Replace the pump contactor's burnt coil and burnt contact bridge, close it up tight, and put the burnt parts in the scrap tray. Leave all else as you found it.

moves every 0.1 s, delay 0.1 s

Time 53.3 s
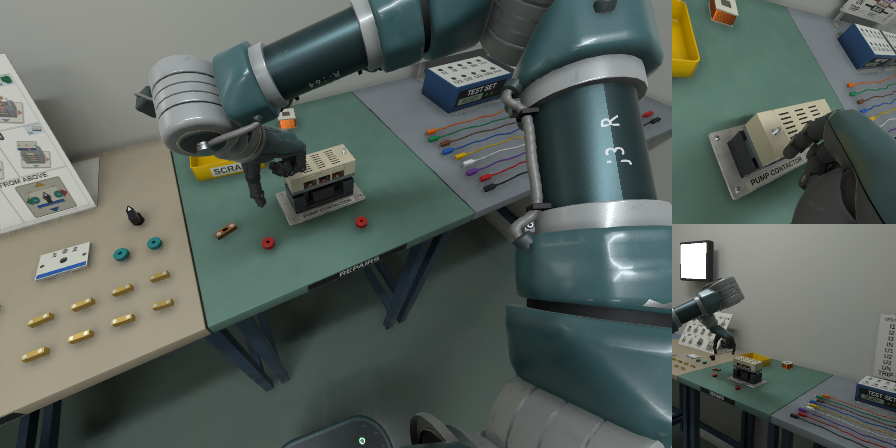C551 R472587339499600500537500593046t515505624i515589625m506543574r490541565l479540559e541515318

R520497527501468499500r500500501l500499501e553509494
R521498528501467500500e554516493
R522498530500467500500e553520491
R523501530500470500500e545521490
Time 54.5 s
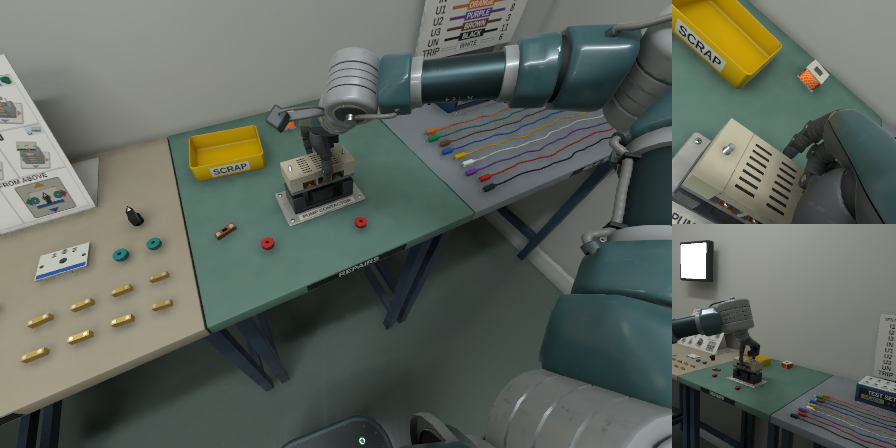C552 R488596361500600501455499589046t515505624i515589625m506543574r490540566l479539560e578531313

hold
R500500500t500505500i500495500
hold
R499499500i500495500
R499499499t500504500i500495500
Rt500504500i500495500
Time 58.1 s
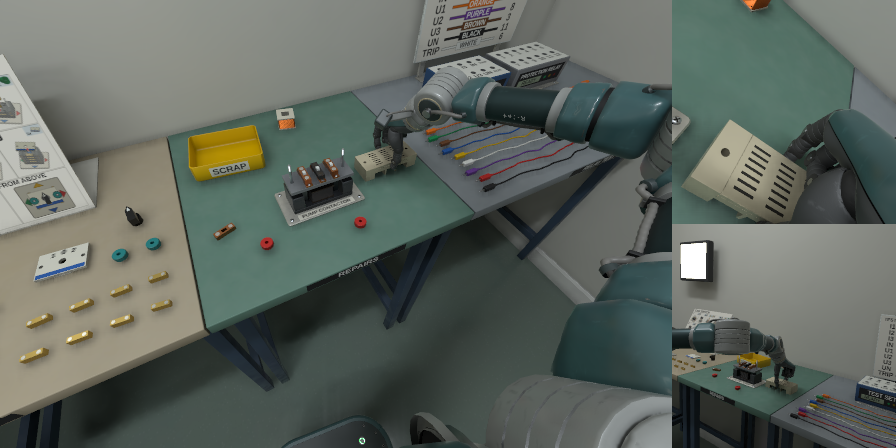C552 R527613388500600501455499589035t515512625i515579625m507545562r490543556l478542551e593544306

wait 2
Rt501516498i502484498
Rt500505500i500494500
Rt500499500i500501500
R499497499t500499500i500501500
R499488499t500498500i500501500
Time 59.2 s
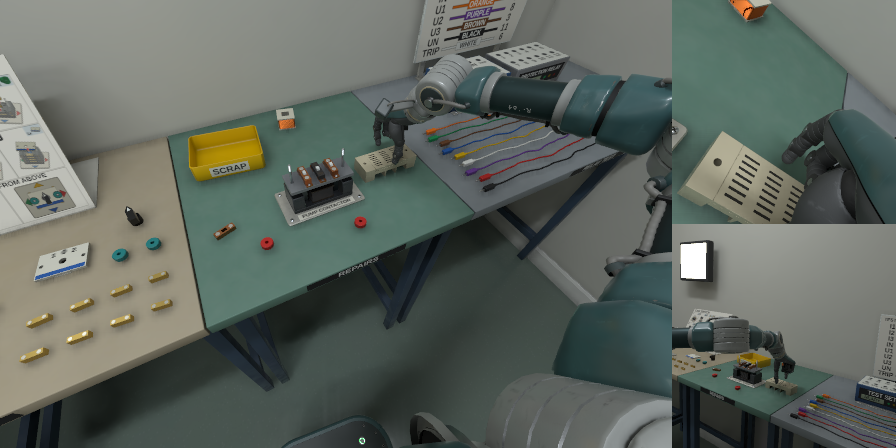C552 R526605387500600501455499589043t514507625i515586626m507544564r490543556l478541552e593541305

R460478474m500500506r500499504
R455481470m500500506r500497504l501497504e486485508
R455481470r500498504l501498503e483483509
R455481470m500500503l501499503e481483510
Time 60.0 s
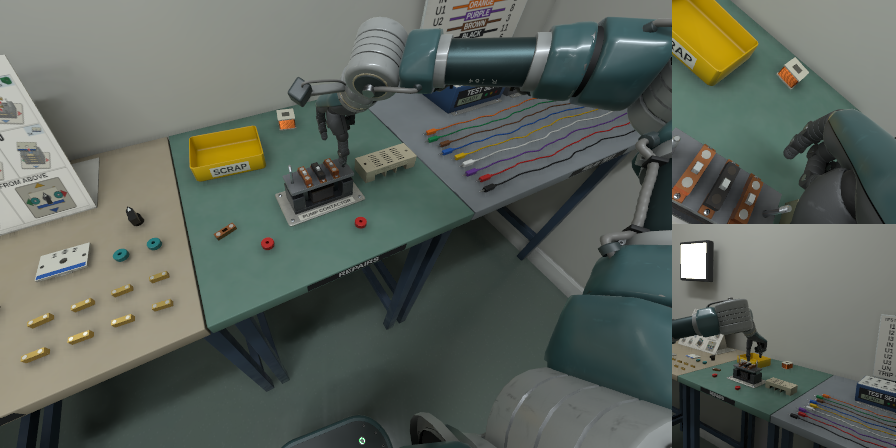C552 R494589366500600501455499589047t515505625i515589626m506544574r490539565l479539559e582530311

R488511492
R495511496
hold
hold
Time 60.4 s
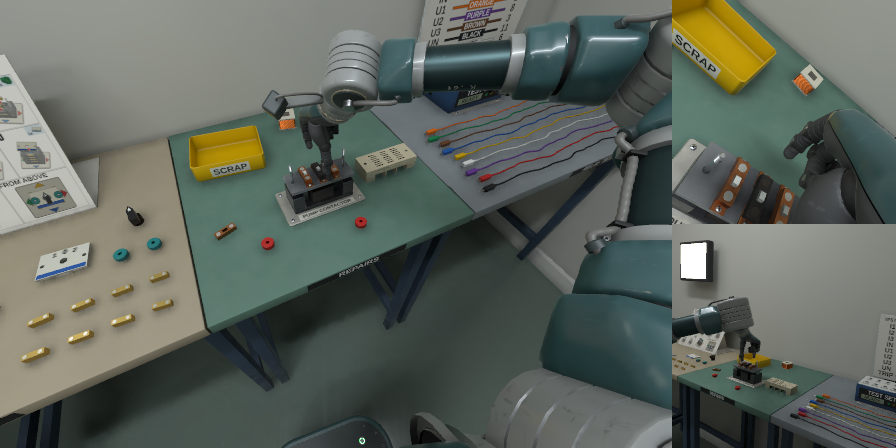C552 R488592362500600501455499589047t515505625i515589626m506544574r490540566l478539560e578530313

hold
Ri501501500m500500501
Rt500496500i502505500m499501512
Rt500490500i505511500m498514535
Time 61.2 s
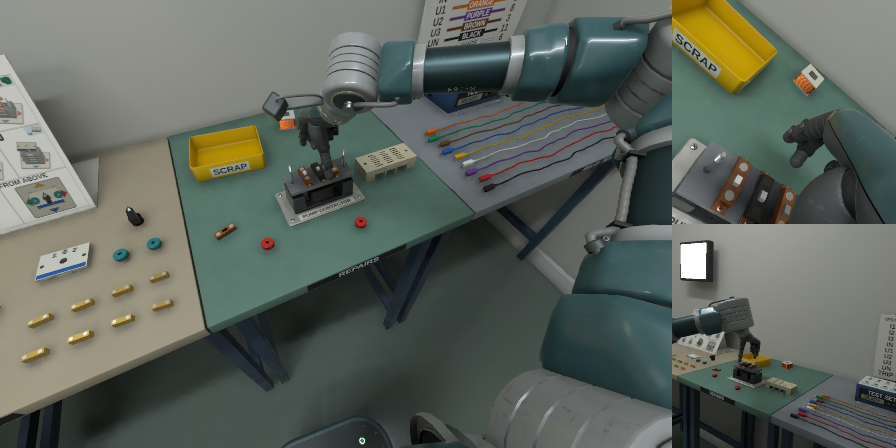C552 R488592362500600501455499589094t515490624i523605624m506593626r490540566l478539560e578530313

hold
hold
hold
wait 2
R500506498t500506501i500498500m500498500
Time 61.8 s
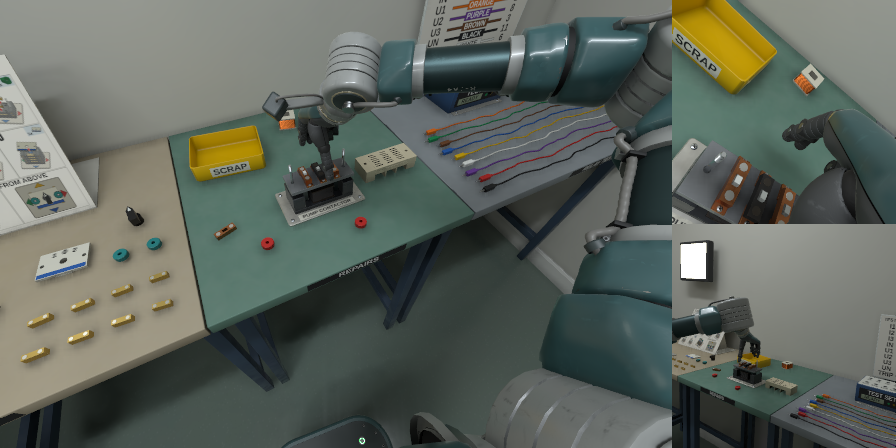C552 R488592362500600501455499589096t515488623i524605624m506606625r490540566l478539560e578530313

R500514498t500513501i500493501m500492500
R500520498t500515501i500488500m500487500
R499520499t499507500m500487500
R499517499t499505500i500495498m500495500e498503502
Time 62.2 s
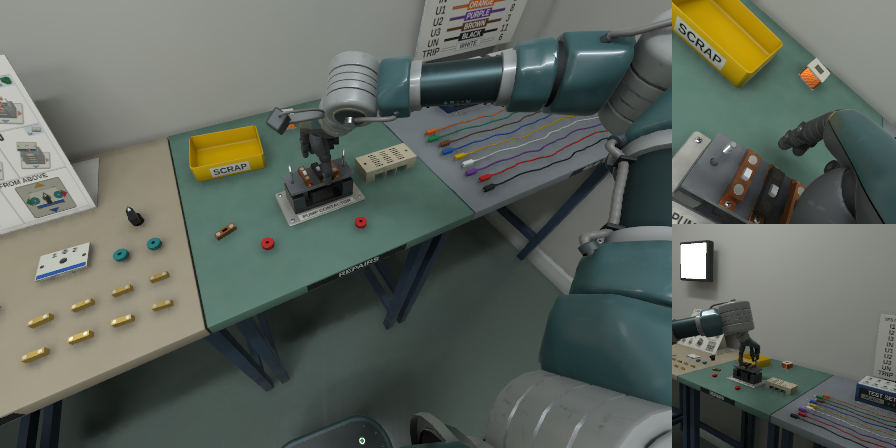C552 R488599362500600501455499589075t515502624i523592626m506594625r490540566l478539560e578533314

R499511498m500495500e497503502
R499505498t500504500i500499500m500499500e499502501
Rt501509500i500495500m500495500r500500499l500500499
Rt501500500i500498500m500498500r500500501l501500500
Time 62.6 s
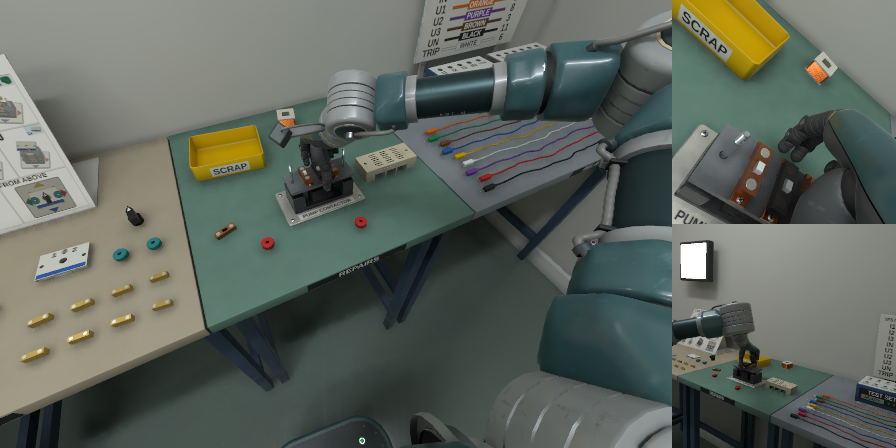C552 R488603361500600501455499589067t515508624i523589625m506590625r490540565l478539559e577533315

Rt500497500r500500501
Rt500503500i500497500m500497500
Ri500494500m500495500
R500499500m500495500
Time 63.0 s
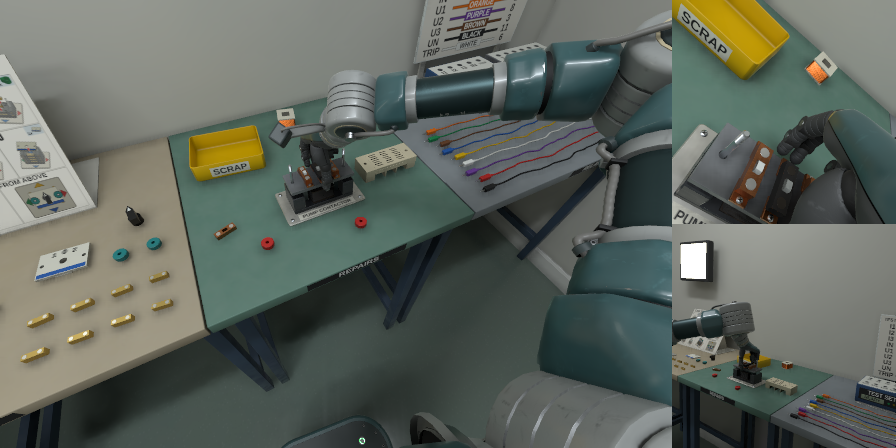C552 R488603362500600501455499589063t515509624i523586625m506587625r490540566l479539560e577533315

Rt500505500i500495500m500495500
Rt499500500i500495500m500495500
Ri500495500m500495500
Rt500506500i500498500m500498500r500500499
Rt501517499i500495500m500495499r500500497l500500498
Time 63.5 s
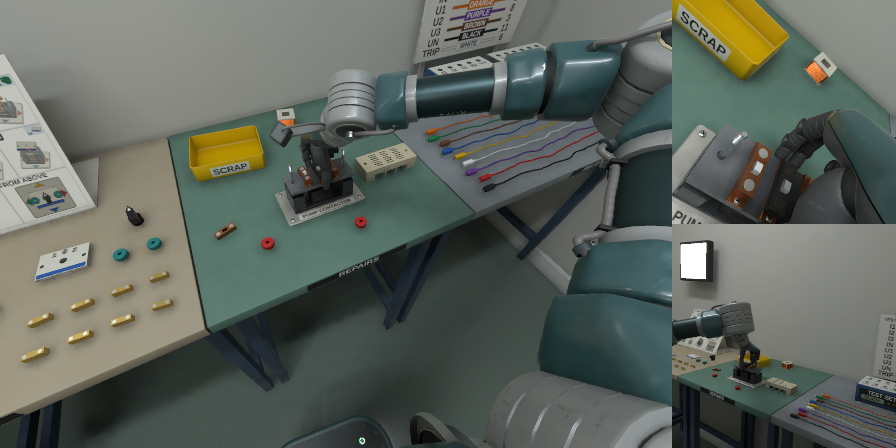C552 R488603362500600501455499589056t515510624i523581625m506581625r490540566l479539560e578533315

Rt501527496i499490499m500491498l500500497
Rt501528495i499488498m500489497r500500497
Rt501528495i499486498m500487497r500500497l501500497
R499498499r500500497
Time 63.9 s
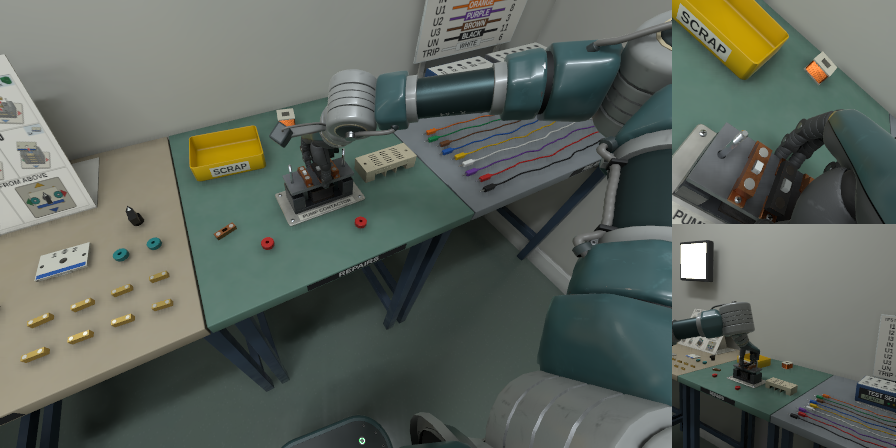C551 R488603362500600501455499589053t516513624i523581625m506581625r490540563l479539557e578533315

R499490499r500500497l501501498
R499481499r500500497l500500498
R499471499
R499465498r500501498l500501498
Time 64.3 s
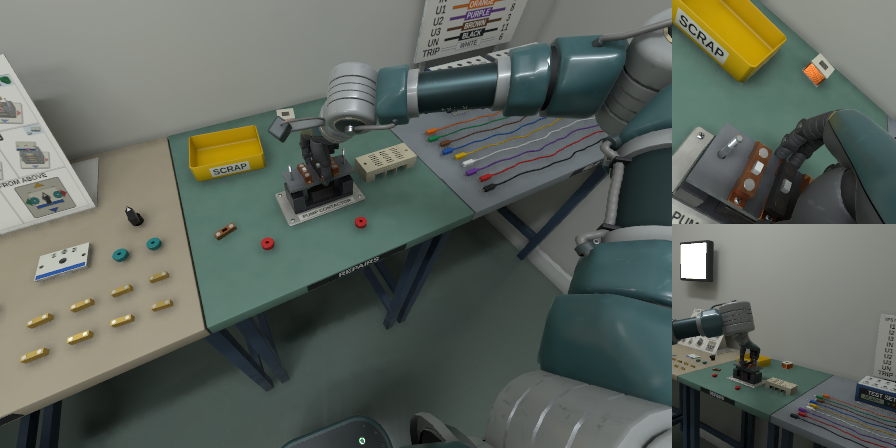C552 R489599362500600501455499589052t515513625i524580625m506580625r490540559l479539554e578532314

R498462499
R498465502
R496477511t502527494r499501499l500501499
R494494520
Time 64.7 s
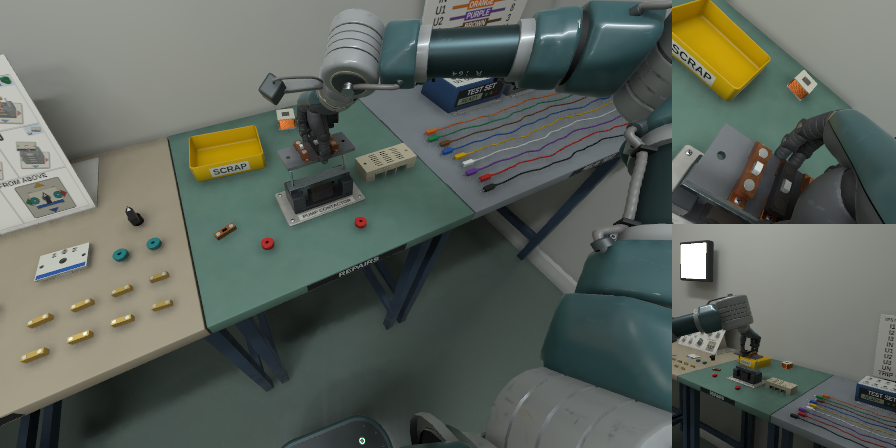C552 R488585362500600501455499589052t515513625i524580625m506580625r491541558l479540552e578527312

R490512531e480504512
R488526539r500501499l500501499e475510516
R488533541
R489536540500501500500
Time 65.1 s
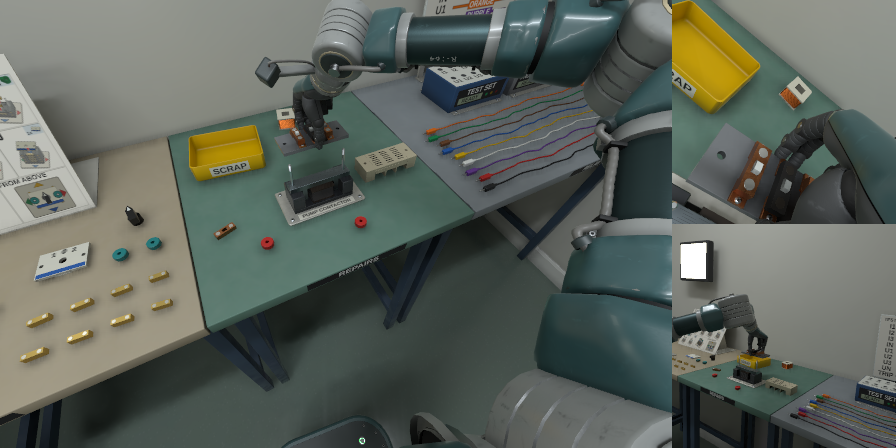C552 R485588375500600501455499589052t515513624i524580625m506581625r490542557l478541551e571528316

R489537540
R489538538501500500500
R491540529
R495539517
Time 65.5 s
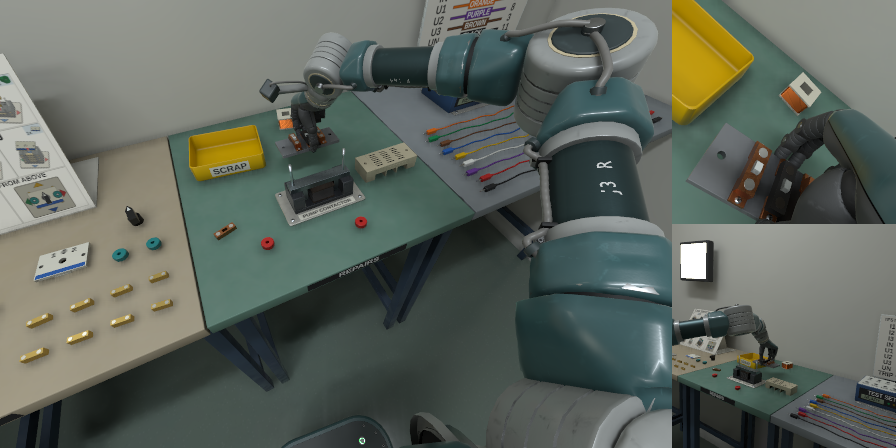C552 R480607394500600500455500589052t515513624i524580625m506581625r490542556l478542551e556541324

R498531506
R499519501
R500508499t503527495r500501500
R499502498
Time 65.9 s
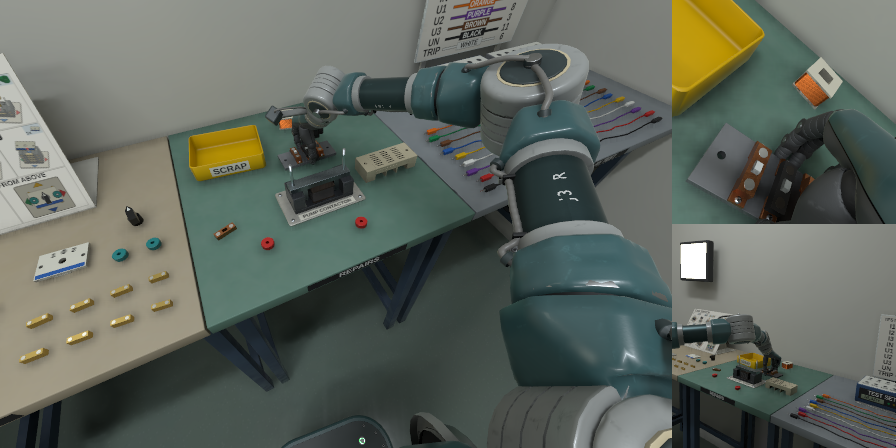C552 R479618397500600501455500589052t515513624i524580625m506580625r490542556l478542551e554546325

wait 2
Rt501514499i499493500m500493499
R500500498t500501500i500500501m500499500
Rt500499500i500501500m500501500
R500498498t500499500i500502500m500502500
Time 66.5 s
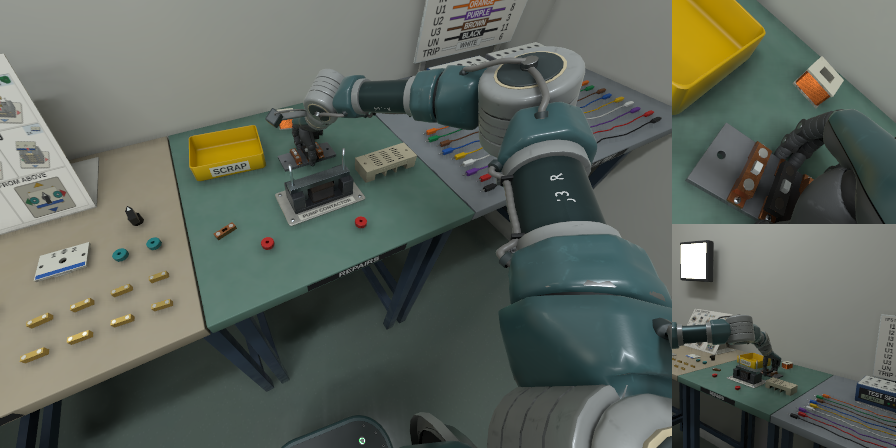C552 R479618397500600501455499589054t516512625i523581626m506581625r490543556l478542551e554546326

R499491499t500499500i500503500m500502500
R499481498t500498500i500503500m500503500e500490499
R500471496t500493500i500506500m500506500r500498503l500499503e503484497
R502466492t500495500i500504500m500504500r500497504
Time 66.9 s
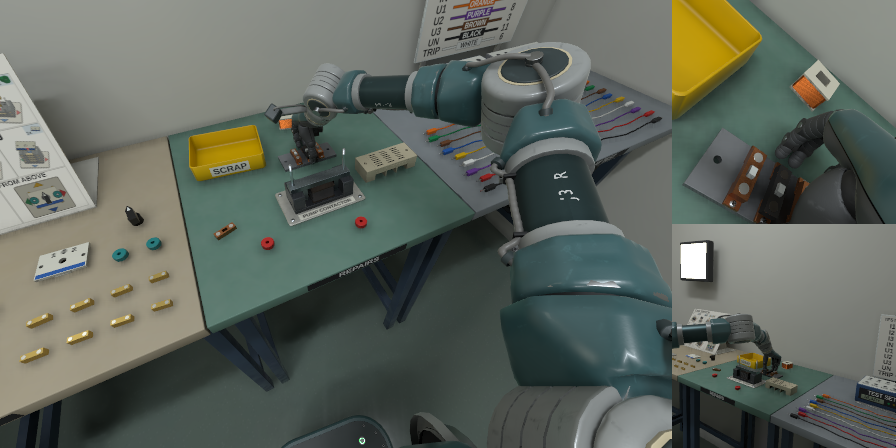C552 R479615397500600501455499589059t516510625i523584626m506583625r490543556l478542551e554544325

R504470481t499498500r500498507l501498506
R507477469l500499503
R510484460r500500504l500500503
R511487455l500500502
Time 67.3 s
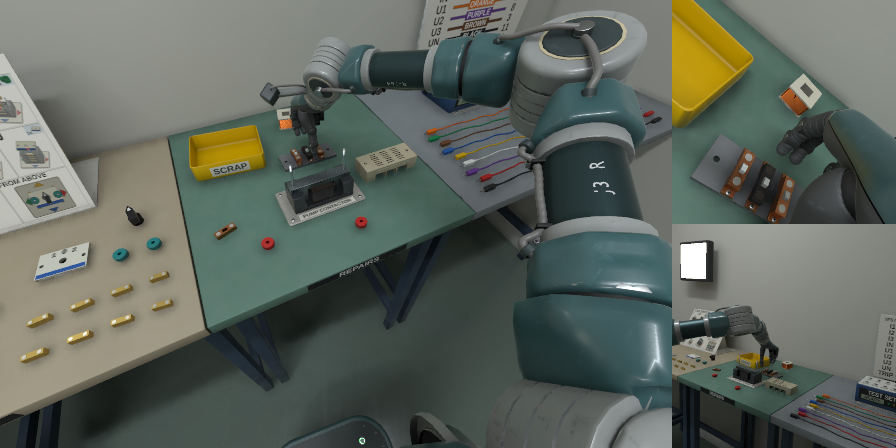C552 R481603390500600501455499589067t515505625i524588626m506587625r490540563l478540556e561536322

R511488452r500500502
R511489453
R510493459l500500501
R507498467e515497491
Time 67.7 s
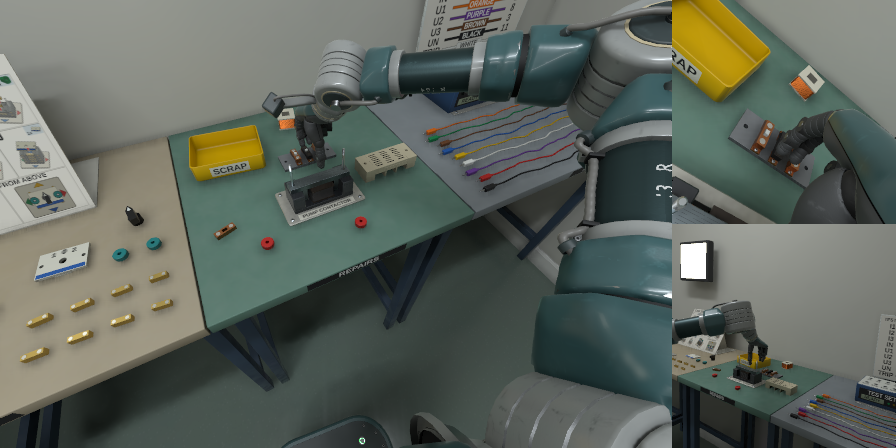C552 R486598371500600502455499589067t515505625i524588626m506587625r490540566l478540558e573532317

R504507479e508499495
R502513489l501499501
R500510495
hold
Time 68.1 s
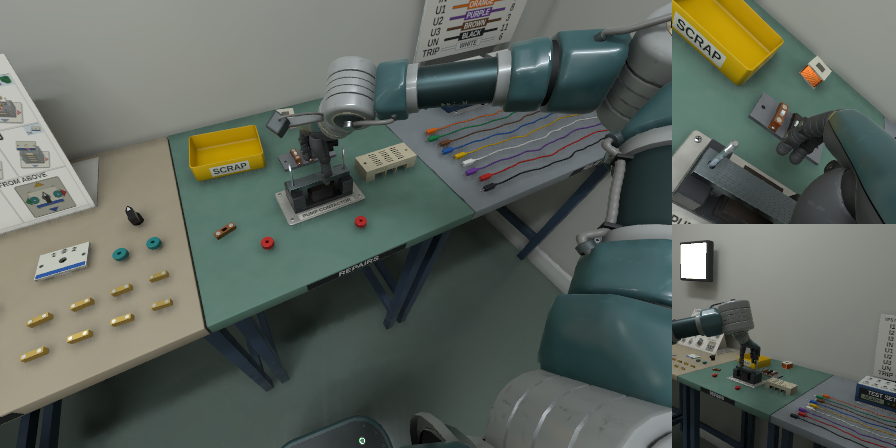C551 R488600362500600501455499589067t515505625i524588626m506587625r490540566l478540559e577532314

hold
R500504498t500502500i500499500m500497500
R500509498t500507500i500493500m500492500
R500511498t500511500i500490500m500488500
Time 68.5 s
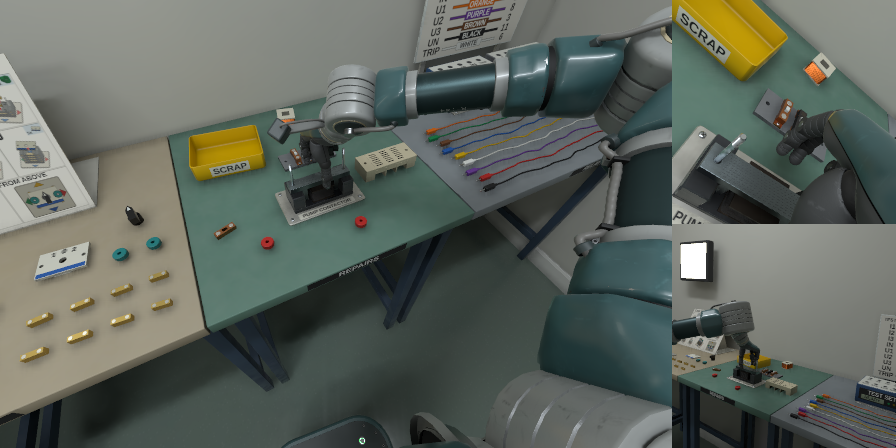C552 R488602362500600501455499589062t515508625i524585626m506584625r490540566l479539560e577533315

R499508499t500511500i500490500m500493500
R499504499t500508500i500495500m500495500
Rt500503500i500496500m500497500
Rt500499500m500499500
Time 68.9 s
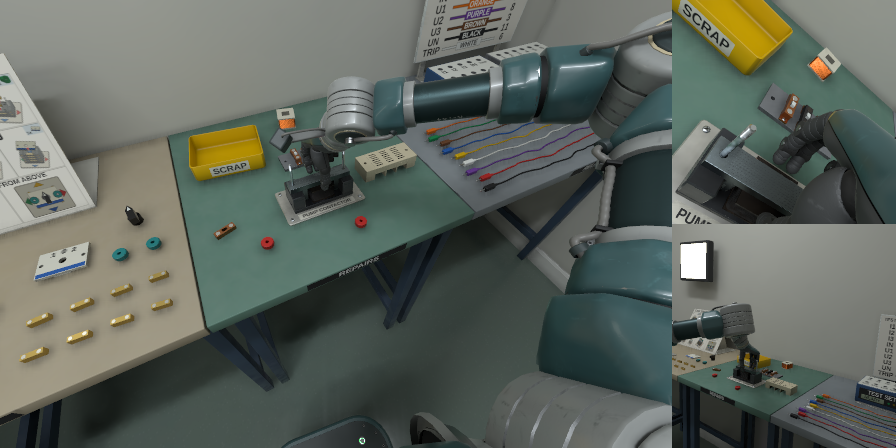C552 R488605362500600501455499589042t515519625i524576626m506575625r490540566l479539560e577534315

Rt500506499i500494499m500496499r500500499l500500499
Rt500503500i500496500m500497500r499500500l500500499
R499500499t500505500i500495500m500495500r500500501l500500501
Rt500504500i500495500m500496500r500500501l500500501
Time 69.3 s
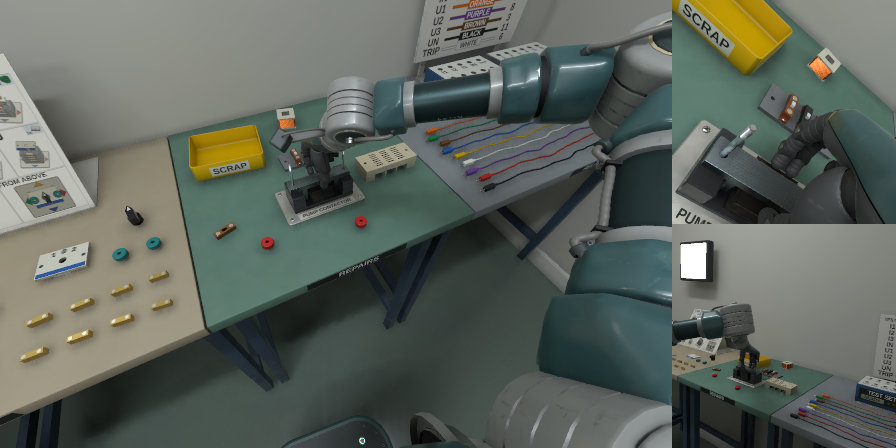C552 R488605362500600501455499589033t515522624i524570626m506571625r490540566l479539559e577534315

Rt500505500i500494500m500495500
Rt500504500i500495500m500495500
Rt500504500i500494500m500495500
Rt499500500i500500499m500495500
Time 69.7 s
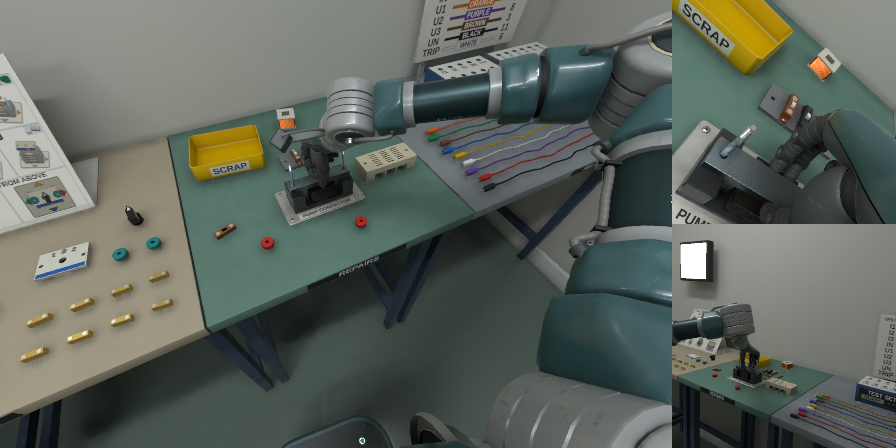C552 R488605362500600501455499589024t515526625i524565626m506566625r490540566l479539560e577534315

Rt500506499i500496499m500498499r500500499l500500499
Rt501516496i499492498m500495498r500500497l500500497
Rt502524493i498488497m499491496l501500497
Rt502523492i498488496m499490496r500500497l501501497
Rt502524492i498486496m499489496r500500497l501501497
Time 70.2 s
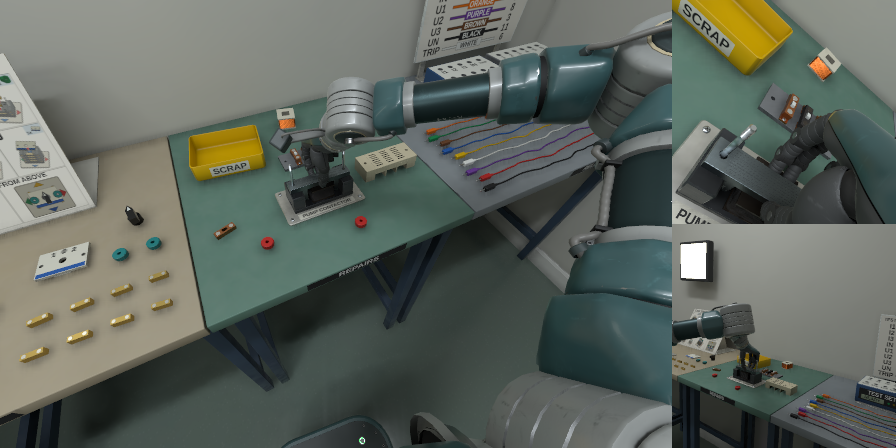C552 R488605362500600501455499589021t515528624i524564626m506564625r490540564l479539557e577534315

Rr500500497
R500498500r500500497l500500498
R500491499r500500497l500500498
R499481499
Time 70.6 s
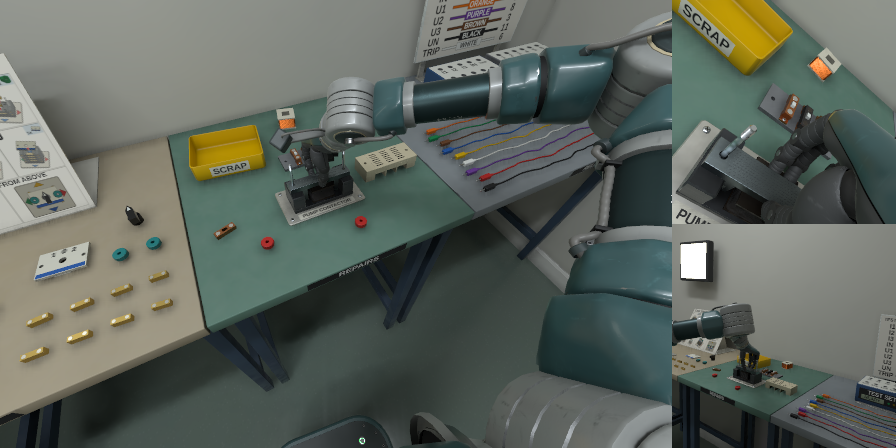C552 R488605362500600501455500589021t515528624i524564626m506564625r490540560l479540554e577534315

R499471499m500489495r500501498l500501498
R500467499
R499464498
R500463499r500501499l500501499
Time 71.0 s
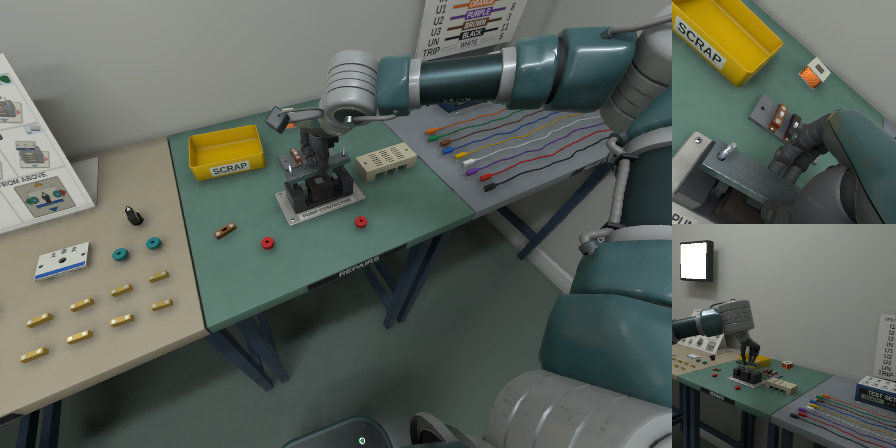C552 R488594362500600501455500589021t515528625i524564626m506564625r490541558l478541552e578529313

R505467497e506488492
R512475498e510492491
R526489498r499501499e521502487
R536505495e530513483
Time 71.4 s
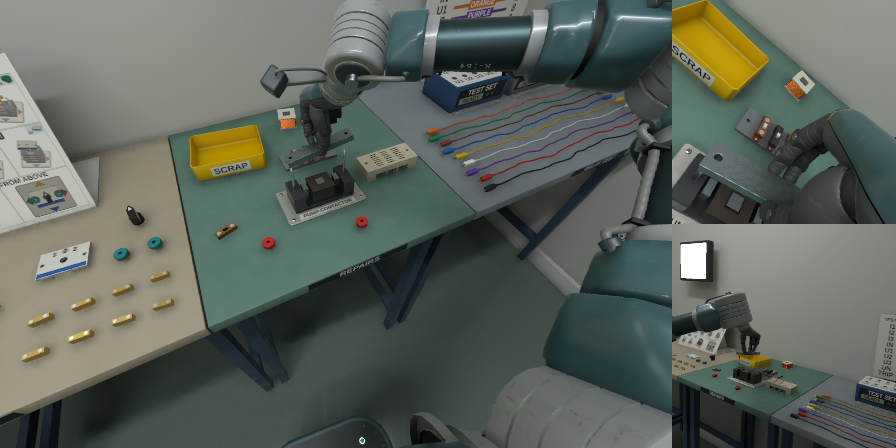C552 R491583362500600501455499590020t516528625i524563626m506563625r490541557l478542551e581526310

R543519493e536521479
R544525493e536525477
R543531493e534527476
R541535493e530526475
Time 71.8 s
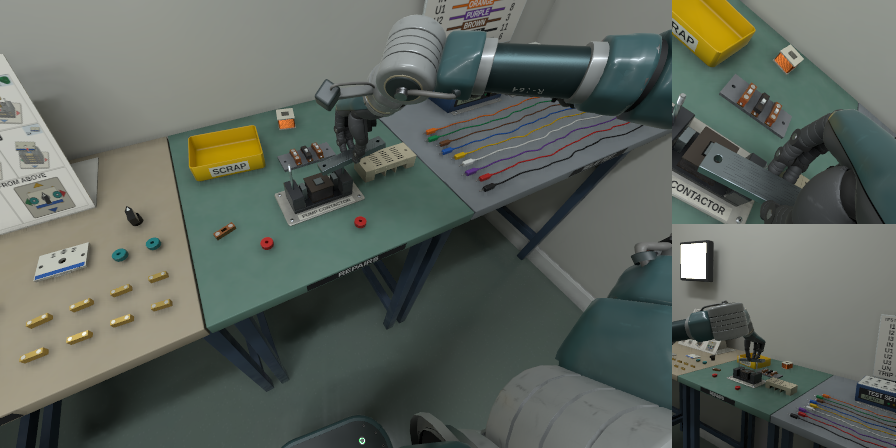C552 R508589360500600501455499590020t516528625i524563626m506563625r490542556l478542551e594534302

R540537493
R537537494
R527538495
R515537497
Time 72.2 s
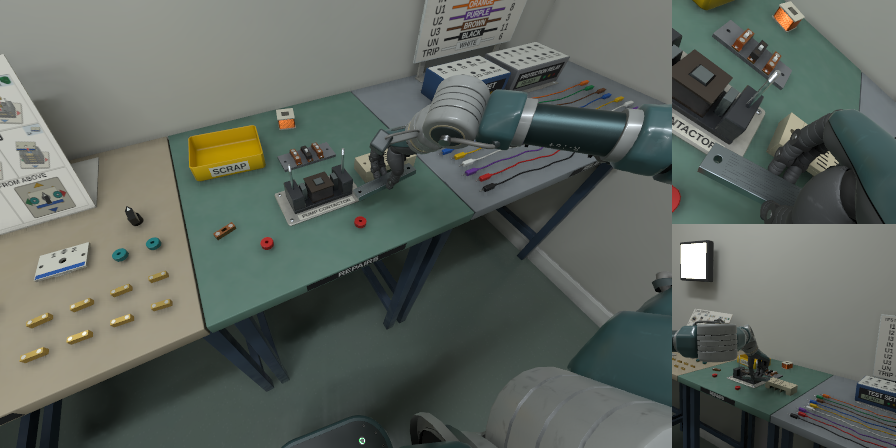C552 R525605358500600501455499590020t515528625i524563626m506563625r490542556l478542551e606545291

R505529499
R501518499
R499508499
R500502498
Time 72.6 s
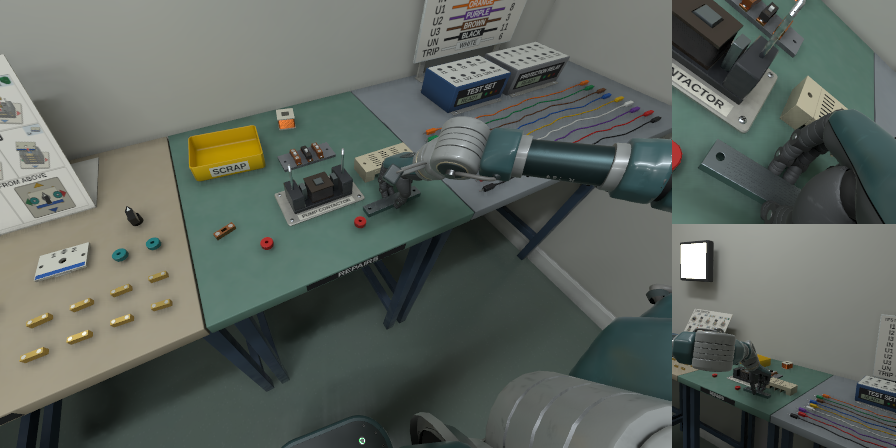C552 R529618358500600501455499589020t515528625i524563626m506564625r490542556l478542551e607549290

hold
hold
Rt501518495i499490497m500493498r500501500
R500500499t500506499i500497499m500497499
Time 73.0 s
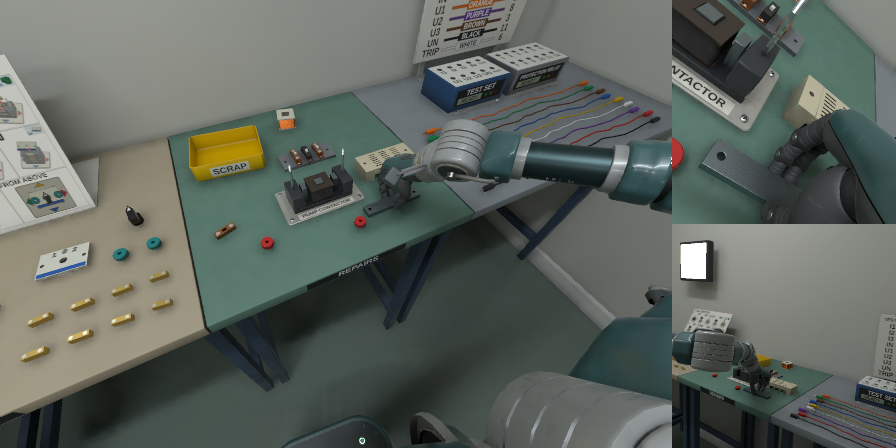C551 R529618358500600501455499589021t515528625i524563626m506564625r490542556l478542551e607549290

Rt500499500i500501500m500501500r500499500
R499498499t500499500i499502500m500501500r500499500
R499490498t500499500i499502500m500502500
R497479498t500499500i500502500m500502500
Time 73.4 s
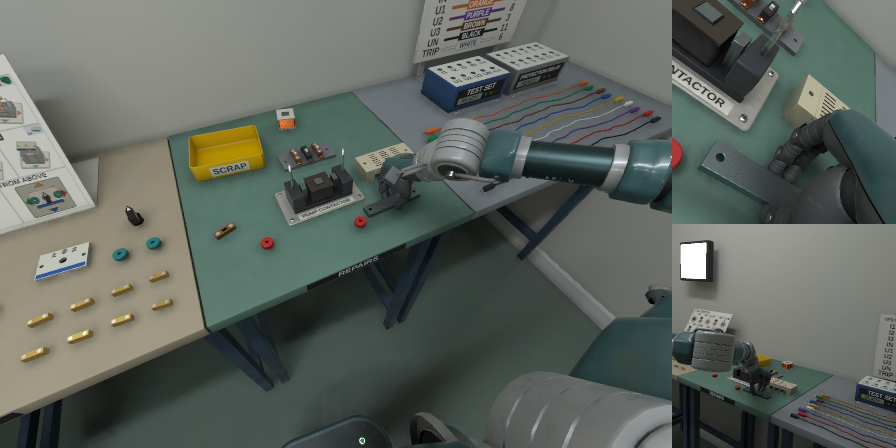C551 R529617358500600501455499589025t515525625i524565626m506565625r490542556l478542551e607549290

R491465499t500496500i500507500m500505500r500500501l500499501
R483455500t500491500i500511500m500511500r500498503l500500503
R475451501t500487500i500514500m500515500r500499506l500499503
R471452502t500488500i500513500m500513500r500499504l501498506
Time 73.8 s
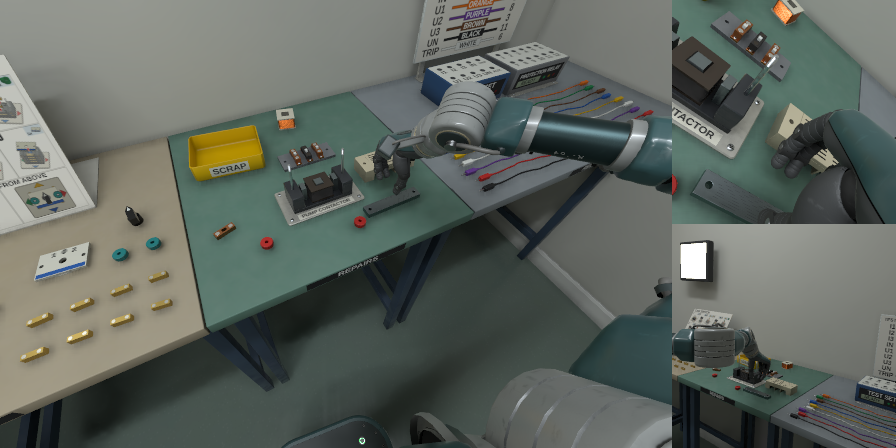C551 R523599358500600501455499590045t515517625i524576626m506577625r490540560l478541554e605544293

R469454502i500508499r500500503l501499503
R468458502t500497499r500500502l500500503
R467472502r500500502l500500502
R466489503r500500502
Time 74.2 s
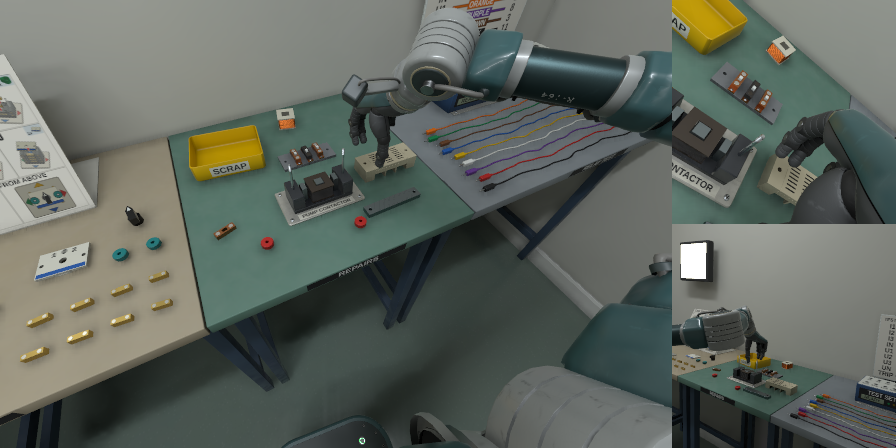C551 R512584359500600501455499590059t515510625i524584625m506584625r490540563l478540558e599537299

R463510503r500500502
R461525503r500500502
R462537503l501499501e470501524
R467541502e470505522
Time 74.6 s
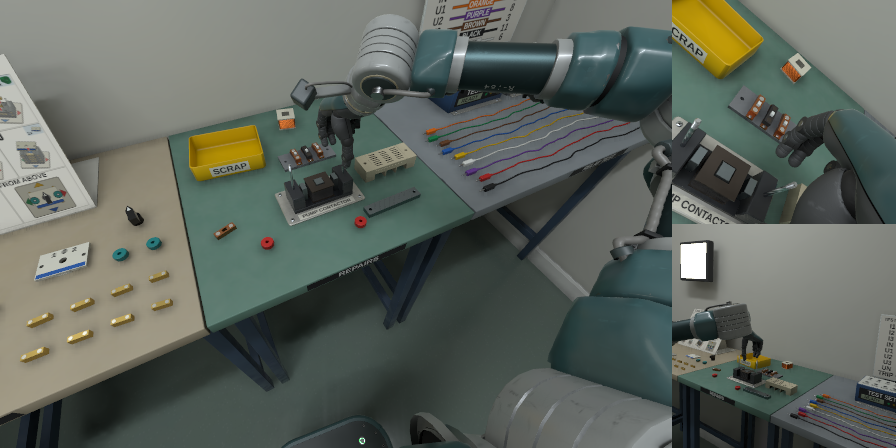C552 R496590361500600501455500589059t515510624i524584625m506584625r490540566l478540559e587533308

R479542501
R490540499
R498530499
R499519499
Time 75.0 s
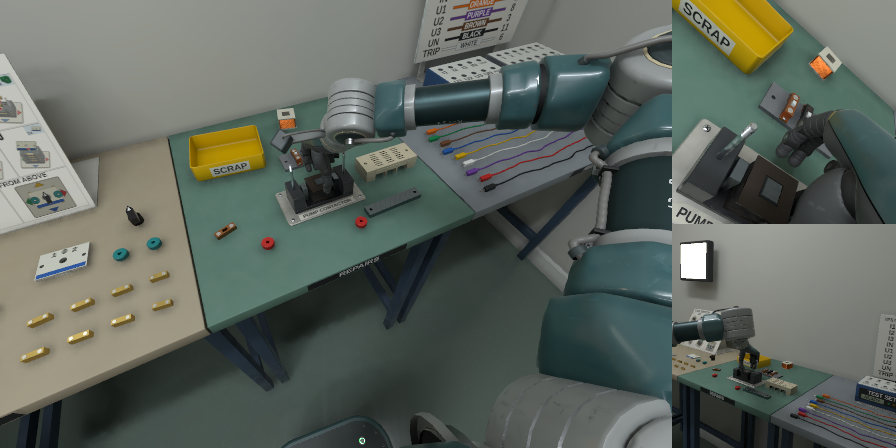C552 R489607361500600500455500589060t515510624i524584625m506584625r490540566l479539560e578537315

R499508499
hold
hold
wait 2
Rt500506500i500494500m500495500
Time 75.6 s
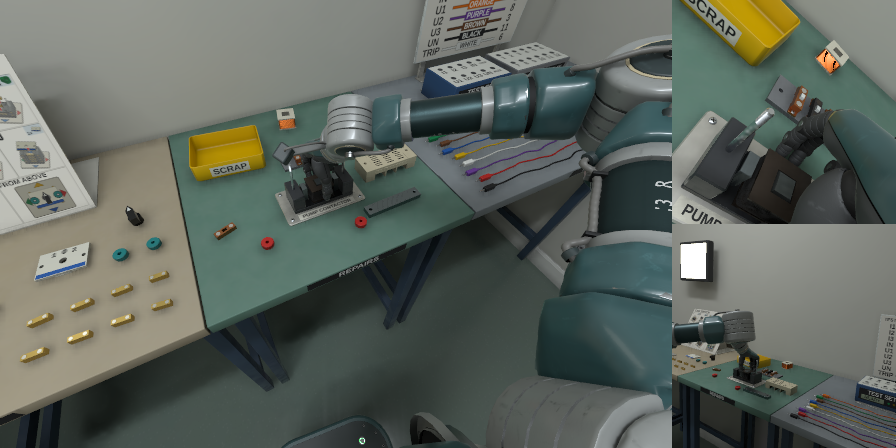C552 R488611361500600501455499589060t515510624i524584625m506584625r490540566l479539560e577540316

R499500500
Rt500505500i500495500m500495500
Rt500504500i500495500m500495500
Rt500504500i500495500m500495500
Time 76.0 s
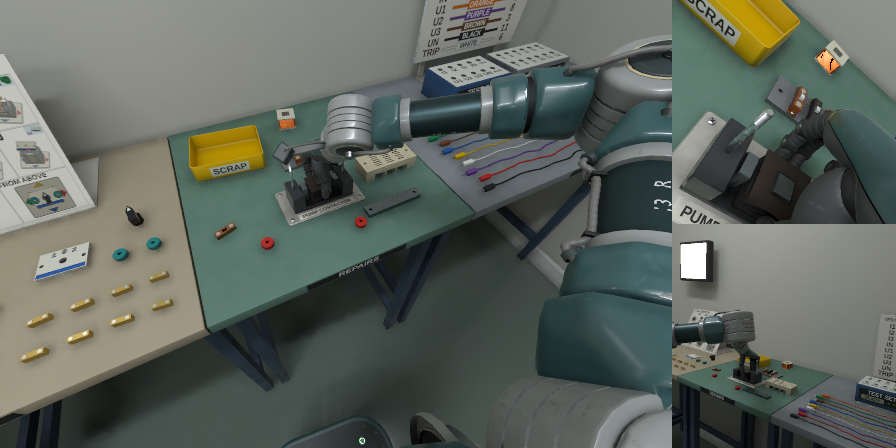C552 R488611362500600501455499589048t515515624i524578625m506579625r490540566l479539560e577540316

Rt500499500i500496500m500495500
Rt500501500i500500501m500499500
Rt501509499i500497500m500497499r500500499l500500499
Rt501518498i499493499m500494498r500500497l500500497
Rt502521496i499491498m500491497l501500497
Rt501519496i499491498r500500497
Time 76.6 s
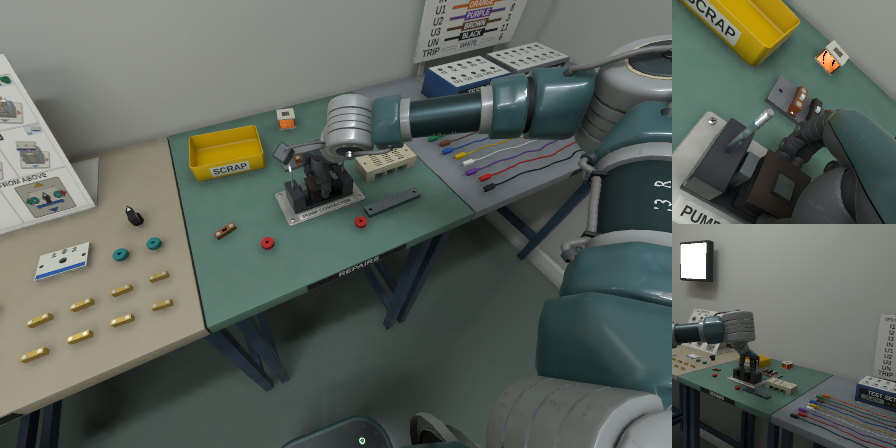C552 R488611362500600501455499589043t515517624i524575626m506575625r490540565l479539558e577540316

Rt501521496i499489498m499489497r500500497l501501497
R499498498
R500492498r500500497l500500498
R500485499r500501497l500500498
